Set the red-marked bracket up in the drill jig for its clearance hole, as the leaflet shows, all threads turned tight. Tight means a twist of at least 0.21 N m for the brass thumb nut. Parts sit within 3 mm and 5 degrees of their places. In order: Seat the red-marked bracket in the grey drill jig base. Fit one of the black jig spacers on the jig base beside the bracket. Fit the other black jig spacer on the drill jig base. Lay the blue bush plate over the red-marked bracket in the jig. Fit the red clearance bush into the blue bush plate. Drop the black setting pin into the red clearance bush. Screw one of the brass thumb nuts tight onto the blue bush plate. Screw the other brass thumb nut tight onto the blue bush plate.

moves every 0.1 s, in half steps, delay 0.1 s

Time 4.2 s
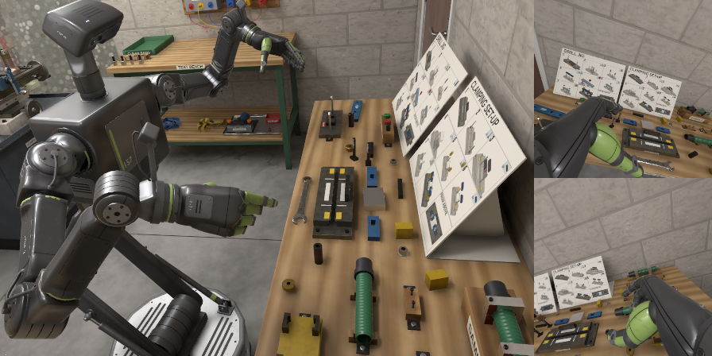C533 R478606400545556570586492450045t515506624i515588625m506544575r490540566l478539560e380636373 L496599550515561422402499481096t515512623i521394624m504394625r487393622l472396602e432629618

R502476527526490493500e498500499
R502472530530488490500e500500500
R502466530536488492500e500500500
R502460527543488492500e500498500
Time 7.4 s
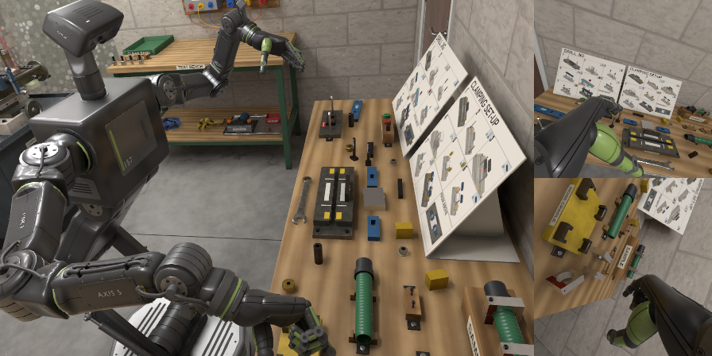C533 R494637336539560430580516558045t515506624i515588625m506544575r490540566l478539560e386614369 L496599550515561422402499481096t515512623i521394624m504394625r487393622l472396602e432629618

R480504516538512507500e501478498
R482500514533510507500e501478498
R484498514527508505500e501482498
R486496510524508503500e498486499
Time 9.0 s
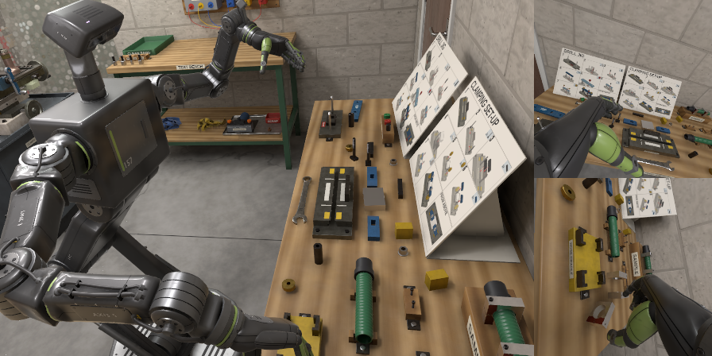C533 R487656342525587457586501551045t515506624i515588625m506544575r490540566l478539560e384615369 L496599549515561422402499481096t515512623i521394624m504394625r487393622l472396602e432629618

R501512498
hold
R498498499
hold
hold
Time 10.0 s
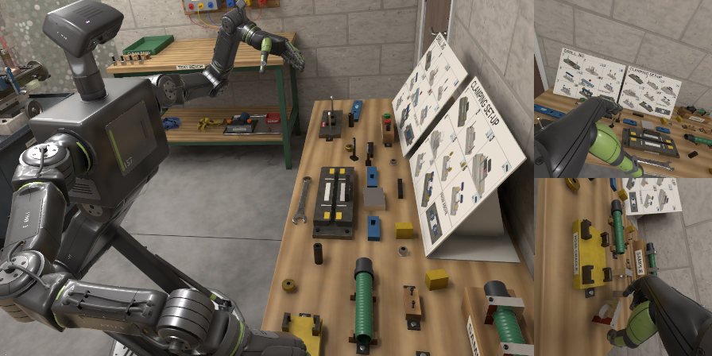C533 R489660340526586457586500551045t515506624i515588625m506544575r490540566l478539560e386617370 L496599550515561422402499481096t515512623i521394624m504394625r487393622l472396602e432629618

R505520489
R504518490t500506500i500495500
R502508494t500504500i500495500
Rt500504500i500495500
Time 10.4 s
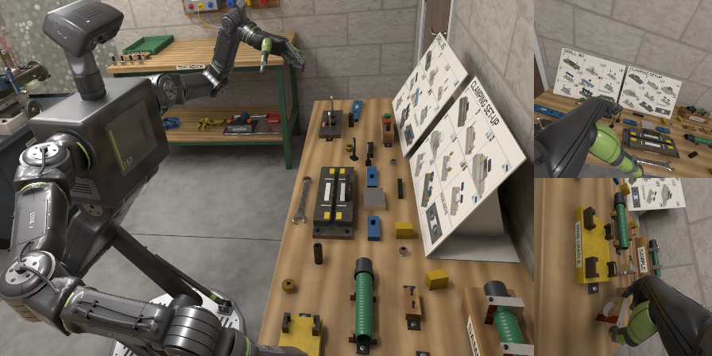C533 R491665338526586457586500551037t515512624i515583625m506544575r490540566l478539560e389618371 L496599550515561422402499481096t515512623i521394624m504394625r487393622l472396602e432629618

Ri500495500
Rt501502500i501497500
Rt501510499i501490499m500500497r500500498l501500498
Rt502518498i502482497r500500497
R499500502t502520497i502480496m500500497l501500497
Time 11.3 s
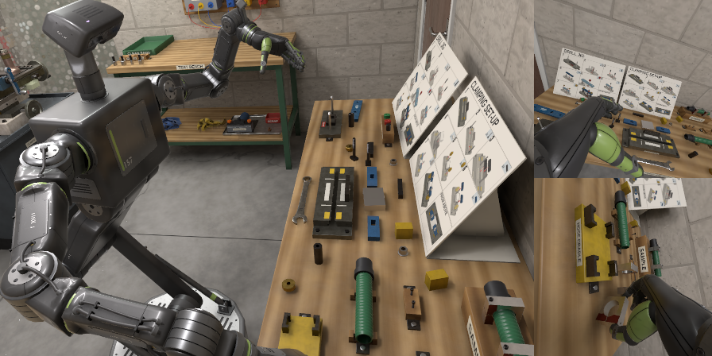C533 R491666338526586456586500551031t514515624i515578625m506544570r490540562l479539556e389619371 L496599550515561422402499481096t515512623i521394624m504394625r487393622l472396602e432629618

R498474499m500500497r500500497l500500498
R499446502
R498416506500498500500t502521496m500500497r500501498l500501498
R498402515
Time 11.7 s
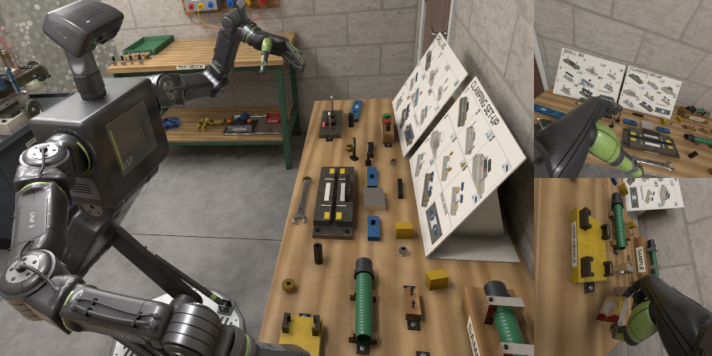C533 R491660337526586456586500551031t514515624i515578625m506544566r491540559l479539553e389617371 L496599549514561422402499481096t515512623i521394624m504394625r487393622l472396602e432629618

R504412543500494500500
R509436572500490500500m500501498r499501499l500501499
R512464593500488500500e492482497
R513484603500486500500
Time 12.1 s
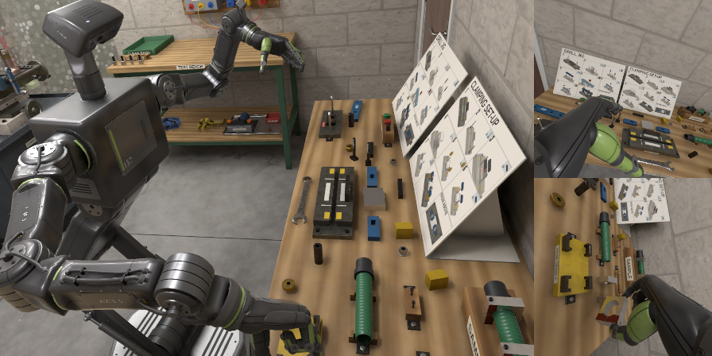C533 R492643346528586458583500555031t515515624i515578625m506544564r490541557l479541552e389611370 L496599550515561422402499481096t515512623i521394624m504394625r487393622l472396602e432629618

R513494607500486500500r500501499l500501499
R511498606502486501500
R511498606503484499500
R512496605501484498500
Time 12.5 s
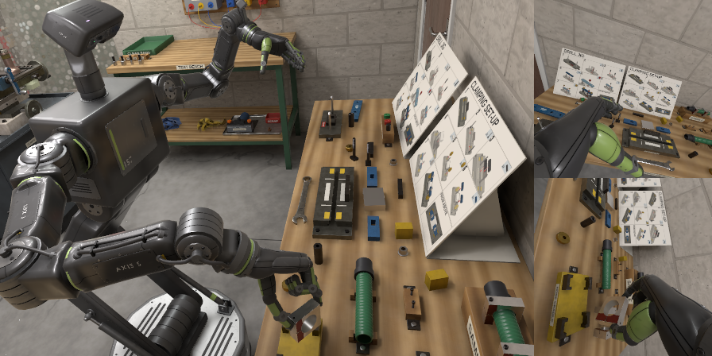C533 R495641372532586461576501565032t515515624i515578625m506545562r490542556l478542551e390610370 L496599550515561422402499481096t515512623i521394624m504394625r487393622l472396602e432629618

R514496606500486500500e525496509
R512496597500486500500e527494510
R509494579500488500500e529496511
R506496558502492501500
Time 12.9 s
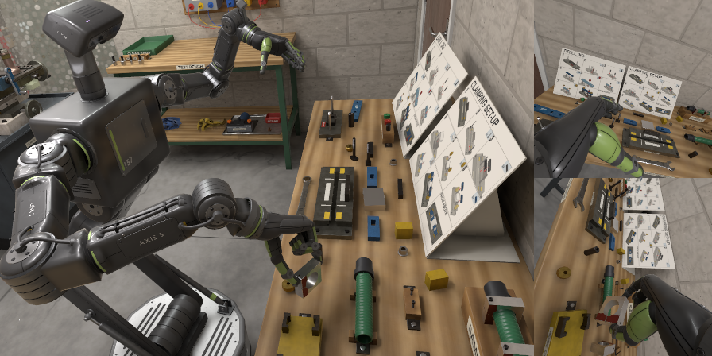C533 R498641394537586465569500573032t515515624i515578625m506545562r490542556l478542551e395609372 L496599550514561422402499481096t515512623i521394624m504394625r487393622l472396602e432629618

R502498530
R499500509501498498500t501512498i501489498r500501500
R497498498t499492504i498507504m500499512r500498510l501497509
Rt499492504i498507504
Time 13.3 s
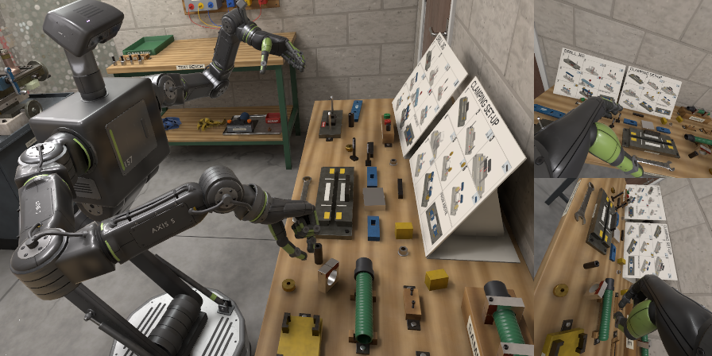C533 R499641400538586466567500574000t517538620i517555621m506545563r490543556l478542551e397609373 L496599550515561422402499481096t515512623i521394624m504394625r487393622l472396602e432629618

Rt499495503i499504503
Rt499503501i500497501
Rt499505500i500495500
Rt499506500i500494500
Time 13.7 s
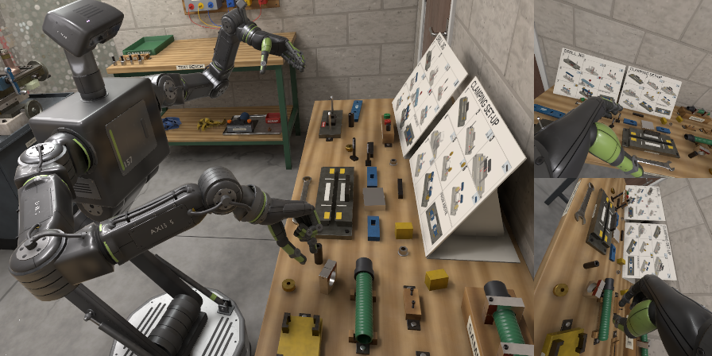C533 R499641400538586466567500574007t515531624i516562626m506544574r490540566l479539560e397609373 L496599550515561422402499481096t515512623i521394624m504394625r487393622l472396602e432629618

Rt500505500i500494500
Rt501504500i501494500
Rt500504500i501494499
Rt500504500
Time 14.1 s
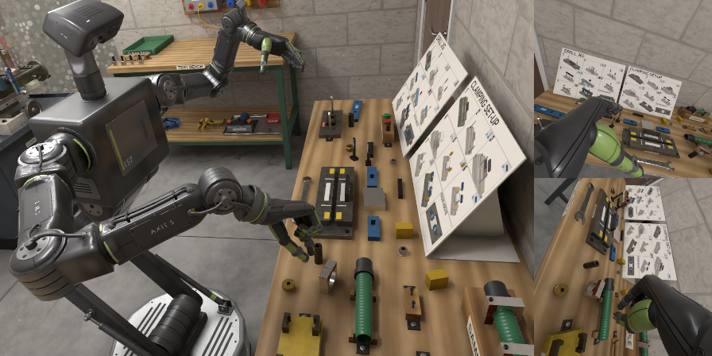C533 R499641400538586467567500574000t515537624i516555626m506544574r490540566l479539560e397609373 L496599550515561422402499481096t515512623i521394624m504394625r487393622l472396602e432629618

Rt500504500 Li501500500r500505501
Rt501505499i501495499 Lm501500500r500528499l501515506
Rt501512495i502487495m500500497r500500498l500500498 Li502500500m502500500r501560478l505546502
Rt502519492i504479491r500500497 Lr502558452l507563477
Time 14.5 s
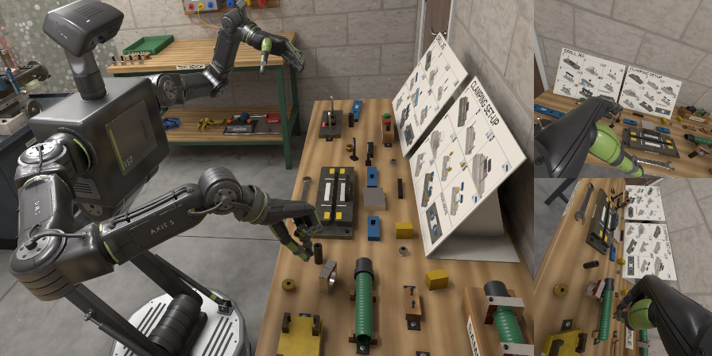C533 R499641400538586466567500574000t515540625i517552626m506544574r490540566l479539560e397609373 L496599550515561422402499481096t515512623i522395624m504394625r487403623l472399604e432629618

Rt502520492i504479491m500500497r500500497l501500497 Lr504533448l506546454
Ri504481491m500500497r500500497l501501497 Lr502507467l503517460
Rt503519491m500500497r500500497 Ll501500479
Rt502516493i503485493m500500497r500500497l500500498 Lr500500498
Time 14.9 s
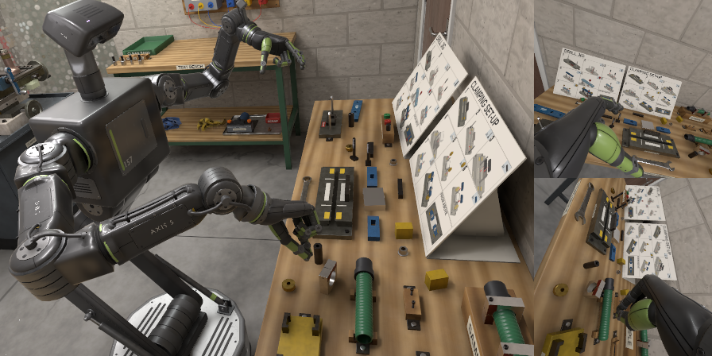C533 R499641400538586466567500574000t514541624i517550625m506544570r490540562l479539556e397609373 L496599550515561422402499481096t515512623i523394624m506394625r490460569l478462567e432629618

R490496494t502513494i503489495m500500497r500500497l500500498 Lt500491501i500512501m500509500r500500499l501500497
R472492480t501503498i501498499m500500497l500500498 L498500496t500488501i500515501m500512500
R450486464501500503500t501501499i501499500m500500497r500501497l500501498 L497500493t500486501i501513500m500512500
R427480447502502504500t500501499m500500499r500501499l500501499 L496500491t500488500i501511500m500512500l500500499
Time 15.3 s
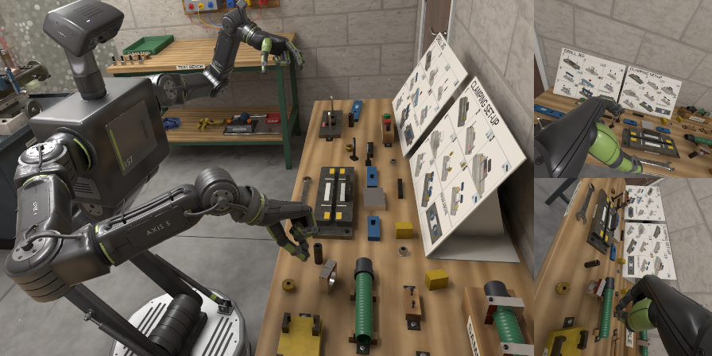C533 R497640398538586466567500574000t515541623i519551625m506544566r490540559l479540554e394609372 L496599550515561422402499481086t515504624i523406626m506402625r490460566l479461560e432629618

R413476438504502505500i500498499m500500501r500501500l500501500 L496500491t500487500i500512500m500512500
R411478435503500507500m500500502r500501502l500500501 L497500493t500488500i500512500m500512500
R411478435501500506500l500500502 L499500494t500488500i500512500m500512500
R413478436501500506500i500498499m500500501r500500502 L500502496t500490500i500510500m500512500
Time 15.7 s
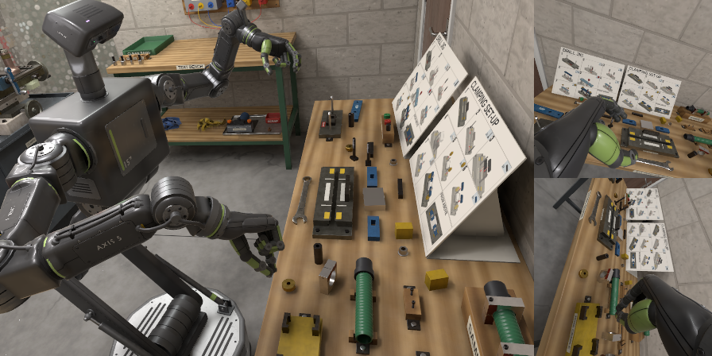C533 R480636385535588468567501574000t514540623i518551625m506544566r490541559l478541553e378608367 L496599548515561422402499481055t515489624i524420625m506417625r490460566l479461560e432628618

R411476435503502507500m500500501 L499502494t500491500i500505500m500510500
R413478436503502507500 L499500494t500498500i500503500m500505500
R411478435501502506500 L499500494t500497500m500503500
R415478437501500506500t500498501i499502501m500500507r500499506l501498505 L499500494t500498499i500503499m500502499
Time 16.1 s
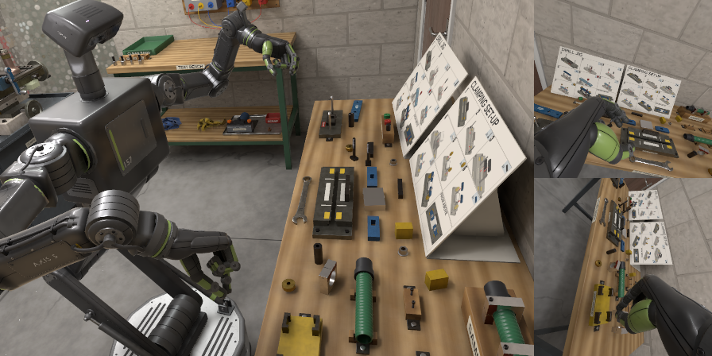C533 R461631371531590469568502573000t514540623i518552625m506544568r490541560l478541555e360607366 L497600547514561422402499481034t515478624i524429625m506429625r490460566l479461560e432628618

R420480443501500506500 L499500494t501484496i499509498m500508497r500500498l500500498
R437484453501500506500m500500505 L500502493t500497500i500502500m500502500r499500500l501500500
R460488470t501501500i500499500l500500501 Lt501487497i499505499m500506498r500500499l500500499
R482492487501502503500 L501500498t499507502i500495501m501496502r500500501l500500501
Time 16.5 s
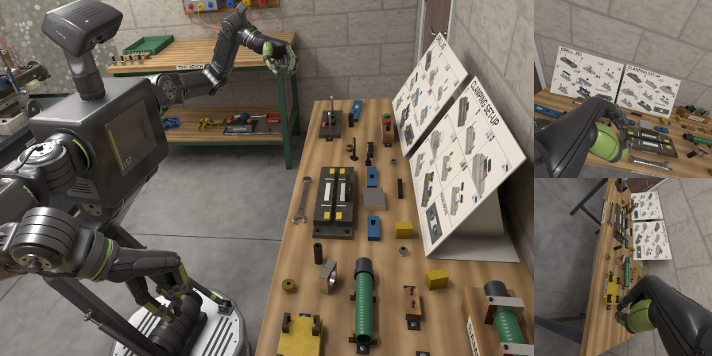C533 R444628359528591470568504573000t514538624i517554626m506544574r490540566l479539559e348605367 L496601545515561422402499481019t516469622i523436624m506435624r490460565l479461559e432627618

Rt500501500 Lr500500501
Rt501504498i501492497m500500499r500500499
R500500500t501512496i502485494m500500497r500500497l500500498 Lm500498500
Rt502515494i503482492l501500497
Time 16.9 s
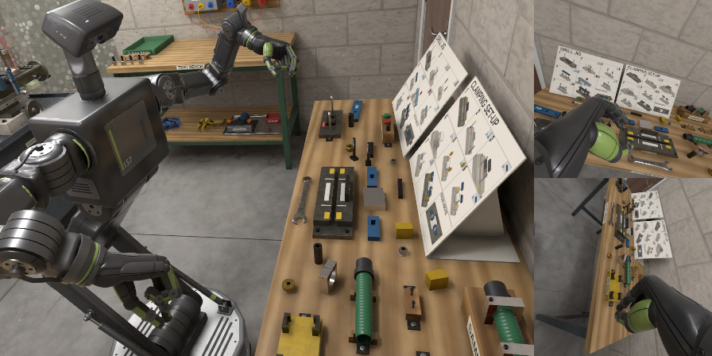C533 R442627357526592470568504573000t515539624i517551626m506544574r490540566l479539560e347605368 L497601545515561422402499481029t515475624i523431625m507431626r490460566l478461559e432627618

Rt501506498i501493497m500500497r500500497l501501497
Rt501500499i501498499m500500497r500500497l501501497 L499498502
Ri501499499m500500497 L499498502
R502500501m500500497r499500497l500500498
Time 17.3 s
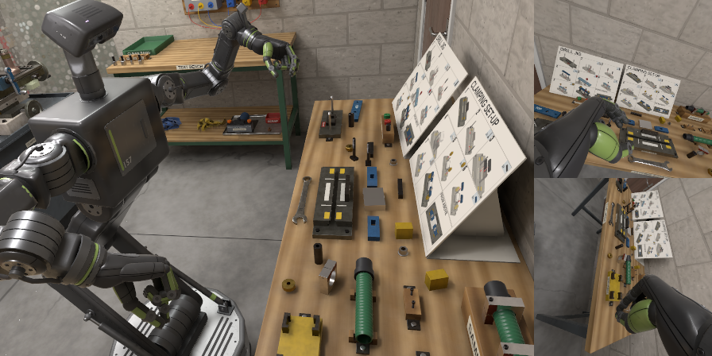C533 R442627357526592470568504573000t514539623i518550625m506544570r491541562l479540556e347605368 L497601545515561422402499481030t514476624i523431625m507430625r490460566l478461560e432627618

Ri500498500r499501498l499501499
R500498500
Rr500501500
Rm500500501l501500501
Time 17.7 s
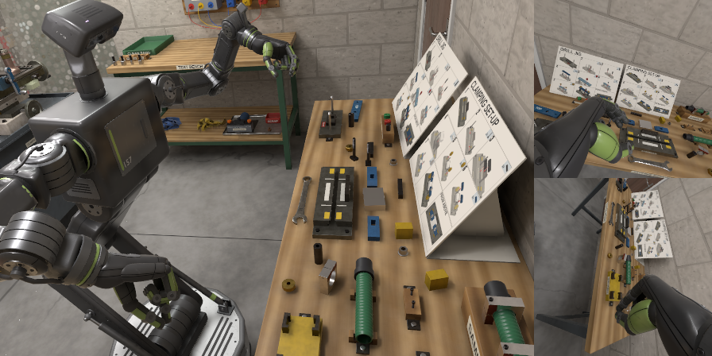C533 R442627357526592470568505573000t515539623i518551625m506544567r490541560l478541554e347605368 L497601545515561422402499481030t514476624i523431625m507430625r490460566l478461560e432627618

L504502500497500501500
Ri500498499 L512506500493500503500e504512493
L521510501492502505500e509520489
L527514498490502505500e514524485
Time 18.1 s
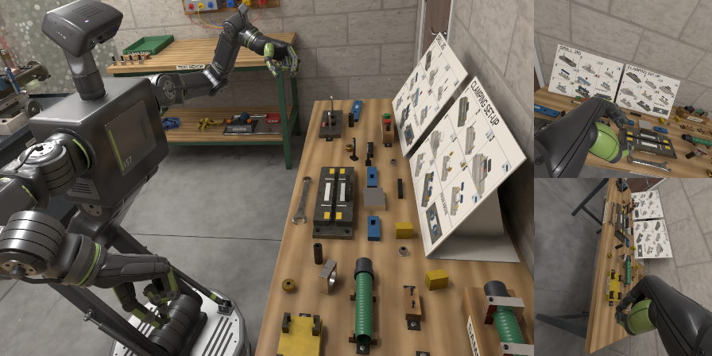C533 R442627357526592470568504573000t515538623i518550625m506544568r490542560l479541555e347605368 L498601545514560421402497481030t514476624i523431625m507430625r490460566l478461560e432628618

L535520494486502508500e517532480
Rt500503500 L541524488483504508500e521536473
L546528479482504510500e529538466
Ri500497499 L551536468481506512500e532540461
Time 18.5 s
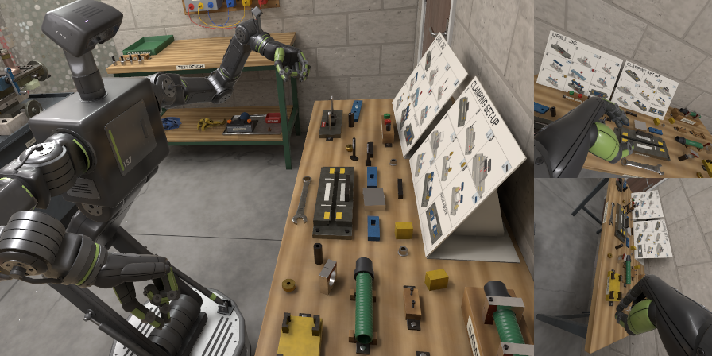C533 R442627357526592470568504573000t515538623i517550625m506544568r490542560l479541555e347605367 L505605543509552415402491484030t514476624i523431625m507430625r490460566l478461560e436635614

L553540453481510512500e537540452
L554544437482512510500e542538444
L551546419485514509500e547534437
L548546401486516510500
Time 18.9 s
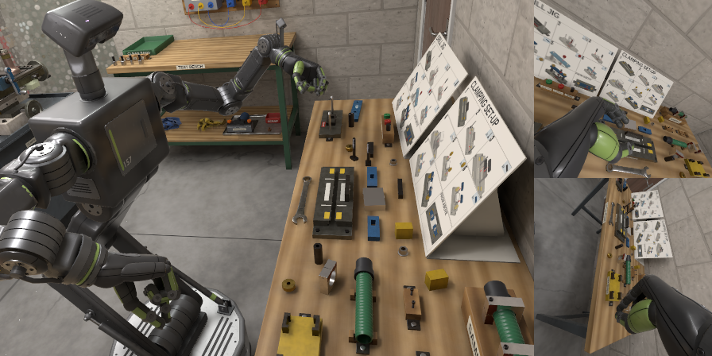C533 R442627357526592470568505573000t514539623i517550625m506544568r490542560l479541555e347605368 L518615531497539408402479495030t514476624i523431625m507430625r490460566l478461560e447645600

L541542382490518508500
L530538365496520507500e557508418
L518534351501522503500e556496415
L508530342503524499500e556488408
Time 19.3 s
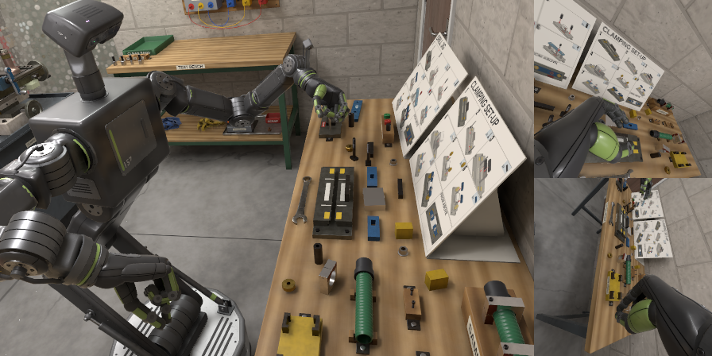C533 R442627356526592470568505573000t514539623i517550625m506544568r490542560l479541555e347605367 L526624503480533408404473511030t514476624i523431625m507430625r490460566l478461560e460647582

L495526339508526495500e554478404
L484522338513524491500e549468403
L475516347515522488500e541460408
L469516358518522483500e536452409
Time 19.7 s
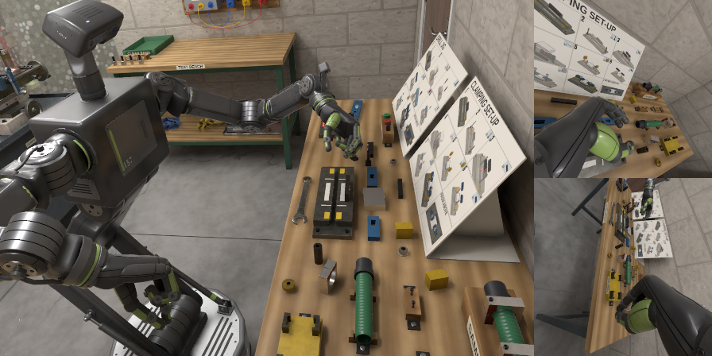C533 R442627356526592470568505573000t514539623i517550625m506544568r490542560l479541555e347605368 L524631468464540416407476528030t514476624i523431625m507430625r490460566l478461560e471640561

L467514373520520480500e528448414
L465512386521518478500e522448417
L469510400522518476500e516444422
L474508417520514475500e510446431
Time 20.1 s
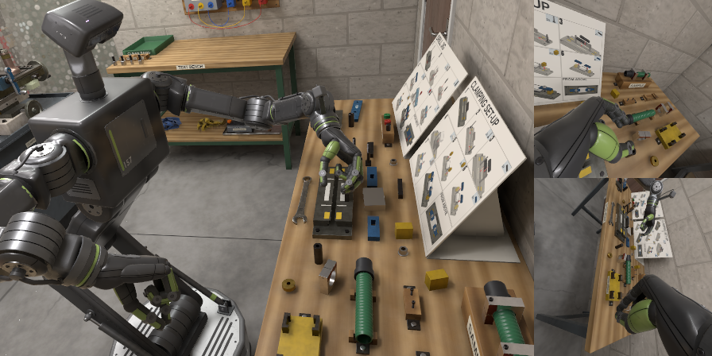C533 R442627356526592470568504573000t514539623i517550625m506544568r490542560l479541555e347605368 L518634443459556428409483538030t514476624i523431625m507430625r490460566l478461560e475632547

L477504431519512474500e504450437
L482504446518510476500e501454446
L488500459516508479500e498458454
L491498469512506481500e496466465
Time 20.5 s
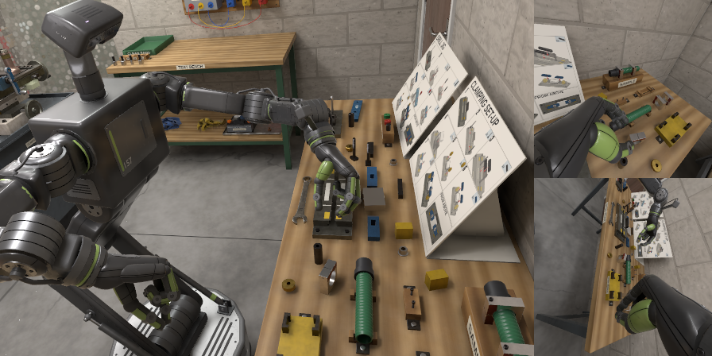C533 R442627356526592470568504573000t514539623i517550625m506544568r490542560l479541555e347605368 L514637427464573442411493546030t514476624i523431625m507430625r490460566l478461560e477621534

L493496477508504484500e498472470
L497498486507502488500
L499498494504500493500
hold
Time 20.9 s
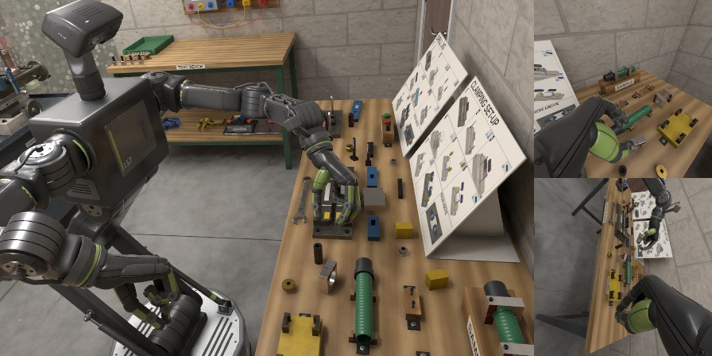C533 R442627356526592470568504573000t514539623i517550625m506544568r490542560l479541555e347605368 L513638421471581449412499548030t514476624i523431625m507430625r490460566l478461560e476615528

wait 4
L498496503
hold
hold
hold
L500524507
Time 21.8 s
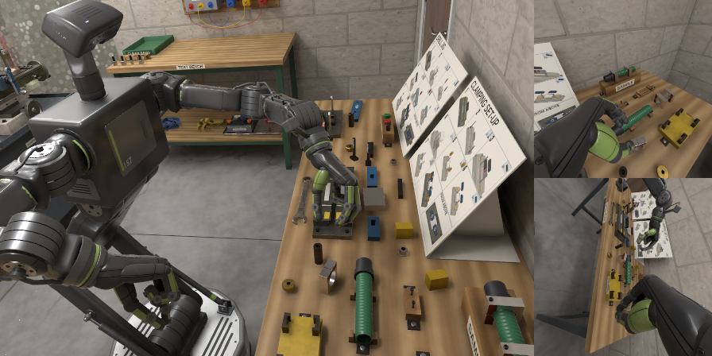C533 R442627356526592470568504573000t514539623i517550625m506544568r490542560l479541555e347605368 L513637421472582450412500548030t514476624i523431625m507430625r490460566l478461560e476615527

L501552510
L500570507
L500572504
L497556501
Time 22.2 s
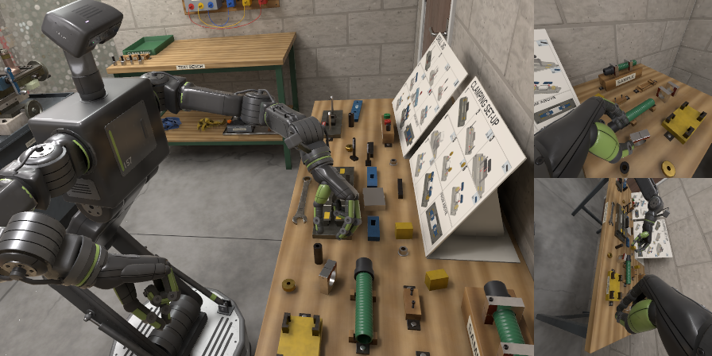C533 R442627356526592470568504573000t514539623i517550625m506544568r490542560l479541555e347605368 L514649422472582450412500548030t514476624i523431625m507430625r490460566l478461560e476620529

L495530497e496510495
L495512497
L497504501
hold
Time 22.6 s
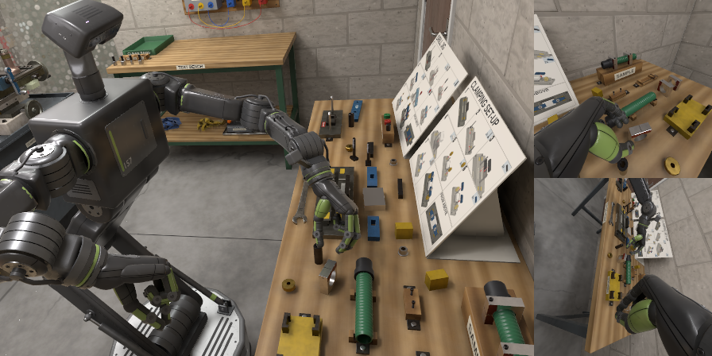C533 R442627356526592470568504573000t514539623i517550625m506544568r490542560l479541555e347605368 L513656421472582450412500548030t514476624i523431625m507430625r490460566l478461560e475624528

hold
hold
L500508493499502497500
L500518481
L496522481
